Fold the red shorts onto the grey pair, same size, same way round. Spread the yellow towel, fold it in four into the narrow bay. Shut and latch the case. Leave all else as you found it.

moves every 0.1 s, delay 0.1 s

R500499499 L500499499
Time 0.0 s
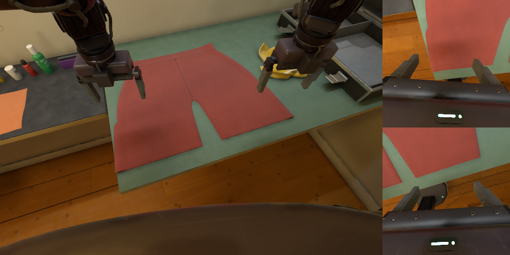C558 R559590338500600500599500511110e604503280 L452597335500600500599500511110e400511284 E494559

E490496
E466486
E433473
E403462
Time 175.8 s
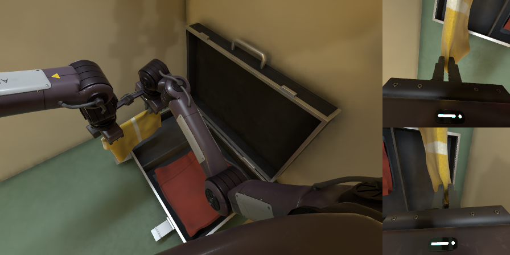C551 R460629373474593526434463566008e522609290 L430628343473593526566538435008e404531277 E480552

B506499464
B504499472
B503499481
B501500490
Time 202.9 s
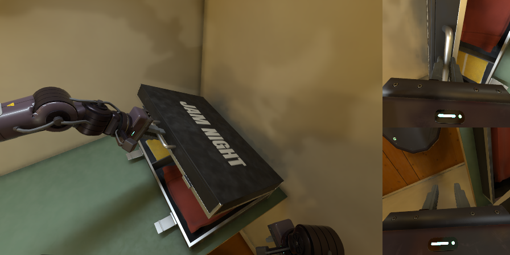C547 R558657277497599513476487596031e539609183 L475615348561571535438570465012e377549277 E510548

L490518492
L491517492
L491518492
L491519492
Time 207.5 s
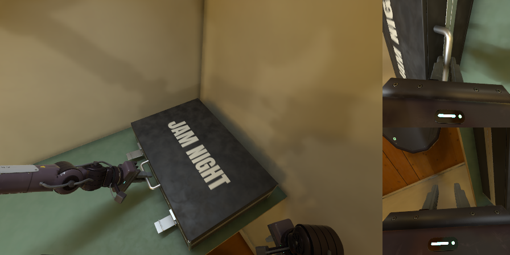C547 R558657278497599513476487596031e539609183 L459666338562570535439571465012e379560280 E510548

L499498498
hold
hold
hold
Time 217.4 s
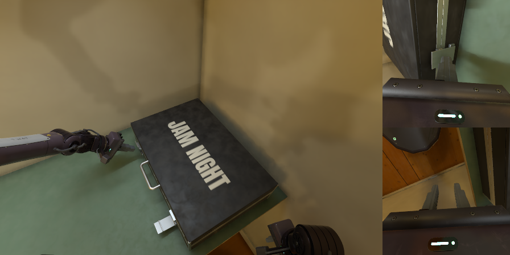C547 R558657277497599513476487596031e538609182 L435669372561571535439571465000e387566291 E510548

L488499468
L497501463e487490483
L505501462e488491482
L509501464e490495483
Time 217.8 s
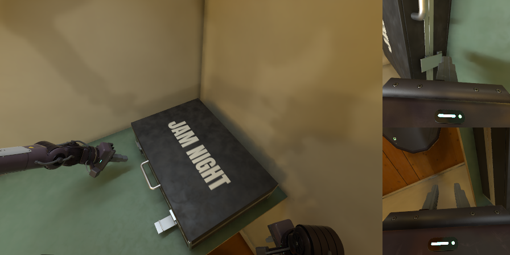C547 R558657277497599513476487596031e539609183 L431669359561571535439571465000e381562284 E510548

L511503465
L512503467
L513504467
L514503467
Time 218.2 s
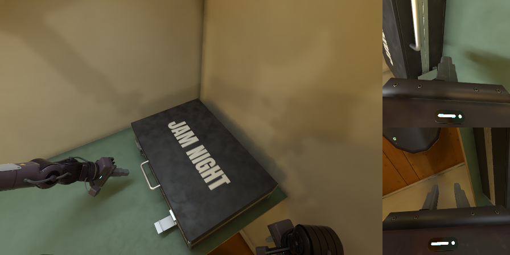C547 R558657277497599513476487596031e539609183 L435671345561571535439571465000e377560276 E510548

L515504466
L515504467
L516504467
L517505466
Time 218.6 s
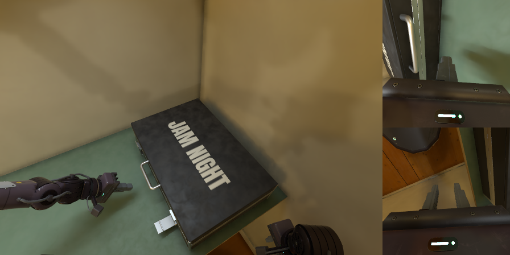C547 R558657277497599513476487596031e539609183 L442673329561571535439571465000e375560272 E510548

L517505467
L517505468
L517505468
L518506468e500508497
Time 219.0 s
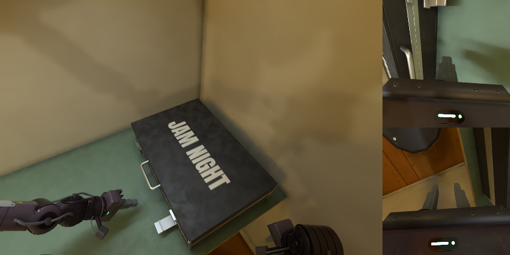C547 R558657278497599513476487596031e539609183 L448676317561571535439571465000e375561270 E510548

L518506468e501510498
L518506468e503510503
L518506469
L517507471
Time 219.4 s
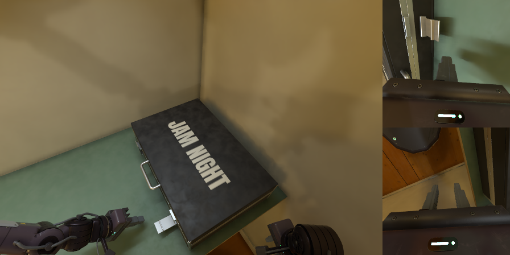C547 R558657278497599513476487596031e539609183 L456678303562571535439571465000e375564270 E510548

L514506476
L511504482e502511498
L506501490
hold
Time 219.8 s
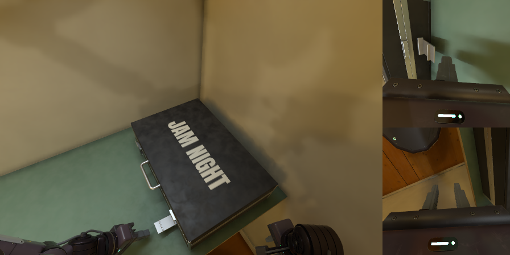C547 R558657278497599513476487596031e539609183 L462681292562570535439571465000e377570271 E510548

hold
L501500499
L501500499
L502502499
L503504500
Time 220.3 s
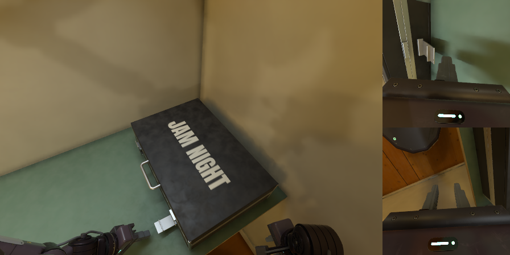C547 R558657278497599513476487596031e539609183 L462681292562570535439571465000e377570271 E510548

L504505502
L505506503
L506506503
L507504503500499501500
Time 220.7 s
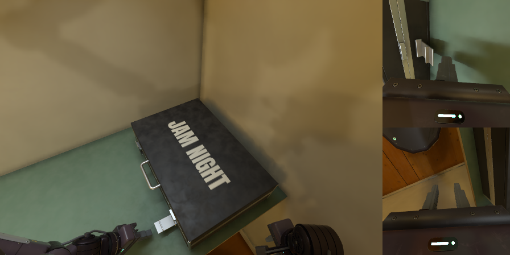C547 R558657278497599513476487596031e539609183 L464683293562570535439571465000e378573272 E510548

L509501503
L510500503
L508500503
L506499503
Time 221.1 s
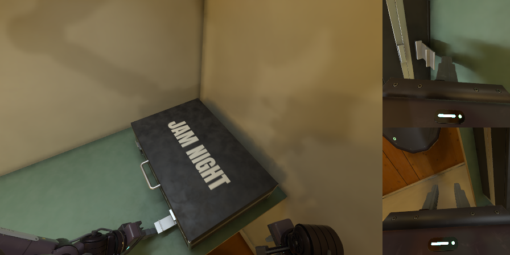C547 R558657278497599513476487596031e539609183 L467685295561571536439571464000e380575274 E510548

L504495502
L502491500
L501489499
L501489499
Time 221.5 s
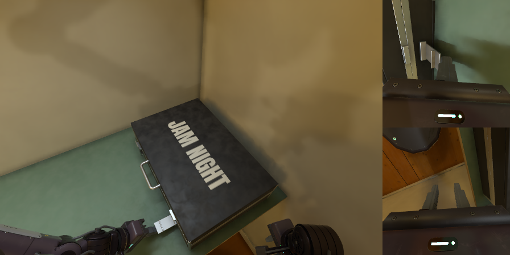C547 R558657278497599513476487596031e539609183 L469683296561571536439571464000e380575274 E510548

L502490499
L503491500
L505491501
L505491502
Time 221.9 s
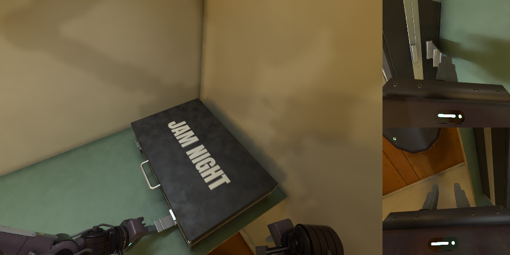C547 R558657278497599513476487596031e539609183 L469679296561571536439570464000e378572273 E510548

L506491502
L506492503
L507493503
L507493502
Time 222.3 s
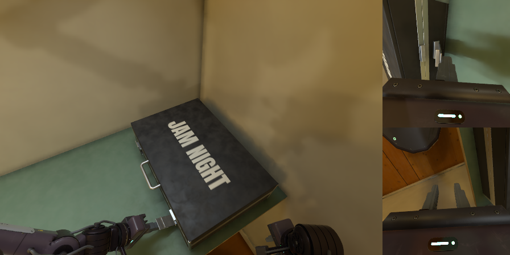C547 R558657278497599513476487596031e539609183 L471675297561571536439571464000e378570273 E510548

L507493502
L507494502
L506495502
L505497502
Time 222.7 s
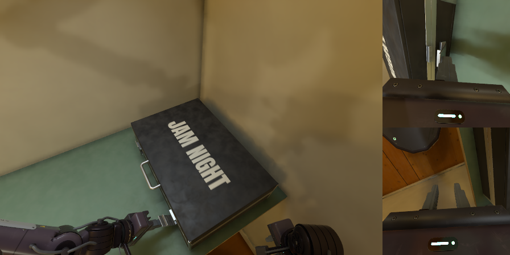C547 R558657278497599513476487596031e539609183 L474673298561571536439571464000e378570273 E510548

hold
hold
L501499499
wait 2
L502498500
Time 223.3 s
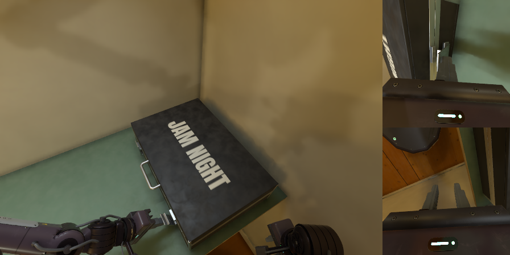C547 R558657278497599513476487596031e539609183 L475672299561571536439570464000e378570274 E510548

L503497500
L504497501
L505497501500501500500
L505498501
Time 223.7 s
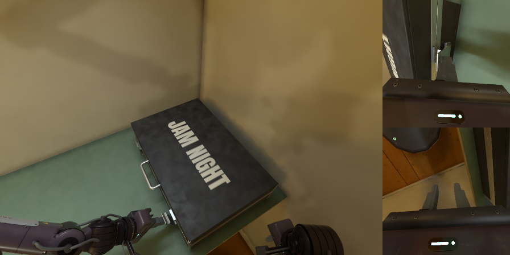C547 R558657278497599513476487596031e539609183 L476671300561571536439571464000e378570274 E510548

L504498500
L504498501
L504498501
L504499501
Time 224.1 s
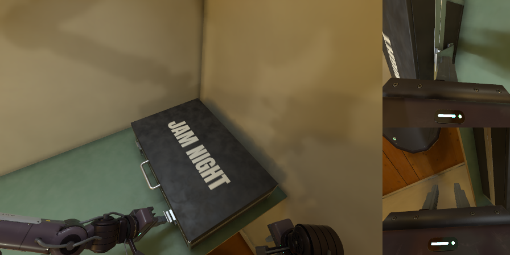C547 R558657278497599513476487596031e539609183 L478670301561571535438571465000e378571275 E510548

L505499501
L505499501
L504499501
L504499501
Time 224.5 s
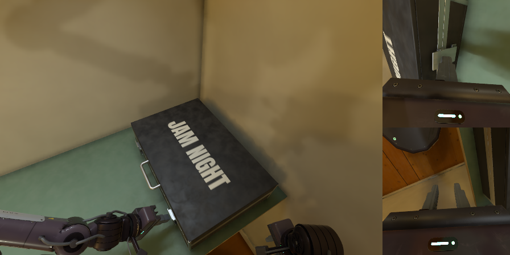C547 R558657278497599513476487596031e539609183 L479670302561571535438571465000e379571275 E510548

L504499501
L504499501
L504499501500500499500
hold
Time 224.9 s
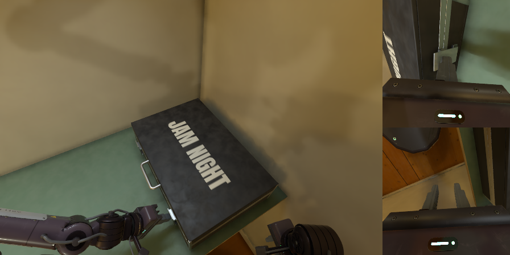C547 R558657278497599513476487596031e539609183 L480670302561571535438570465000e380572276 E510548

hold
L498496498
L493492495
L485489491
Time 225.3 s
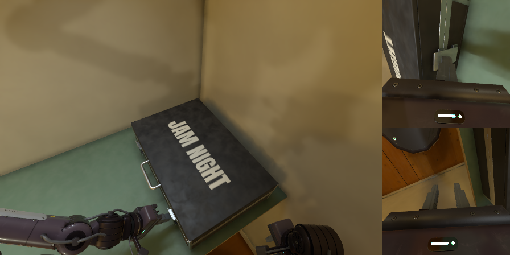C547 R558657278497599513476487596031e539609183 L480669302562571535439571465000e379571275 E510548

R500500498500500500514 L479486489501500500520
L478484489
R501499499500500500528 L480483491500500500540
L480483493
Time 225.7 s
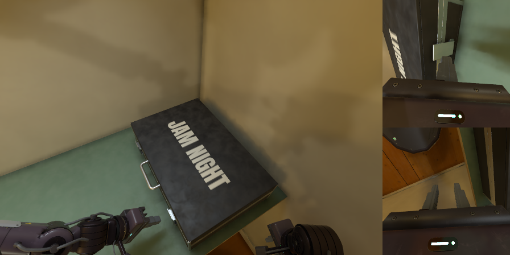C547 R558657277497599513476487596031e539609183 L471664298562570535439571465000e374563268 E510548

R501500499500500500540 L479483496500500500540
R501500499500500500530 L479482497500500500540
R501500499500500500530 L479481498500500500540
L479481500500500500540
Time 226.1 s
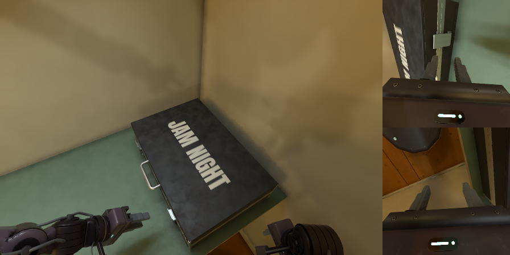C547 R558657278497599513476487596066e539609183 L463657296561571535439571465032e371550257 E510548

R501500499501500500516 L478481501500500500540e500476469
L478480503500500500532e502477469
R500499498500500500508 L480480504500500500527
L484484503
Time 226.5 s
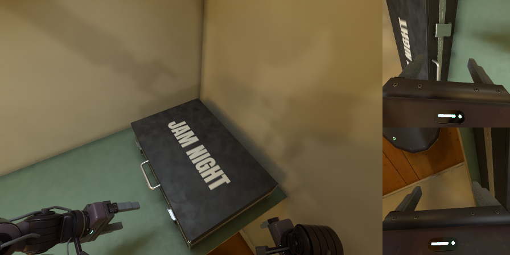C547 R558657278497599513476486596103e539609183 L452647298561571535439571465097e371539244 E510548

R501500500 L489487504
L494493502
L499498500
hold
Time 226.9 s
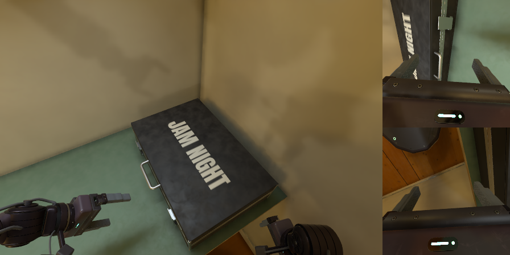C547 R558657278497599513476487596110e539609183 L446642299561571535439571465110e372534238 E510548

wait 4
R502500499
hold
hold
hold
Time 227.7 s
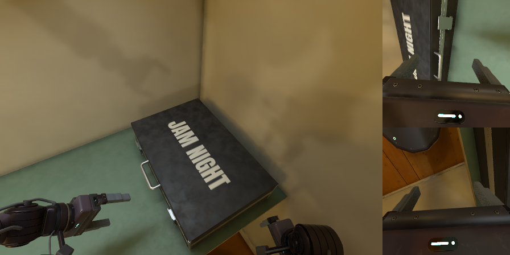C547 R558657278497599513476487596110e539609183 L446642299561571535439571465110e372534238 E510548

hold
hold
hold
hold
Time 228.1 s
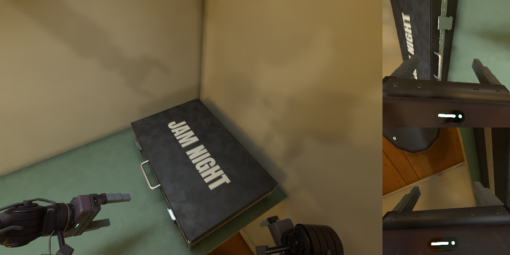C547 R558657278497599513476487596110e539609183 L446642299561571535439571465110e372534238 E510548

hold
hold
hold
hold
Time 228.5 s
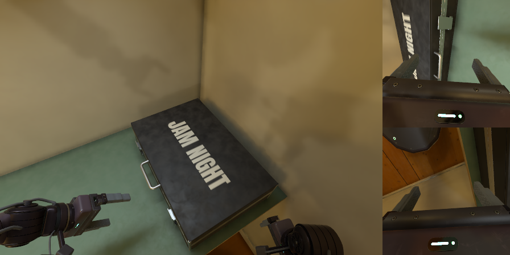C547 R558657278497599513476487596110e539609183 L446642299561571535439571465110e372534238 E510548

done
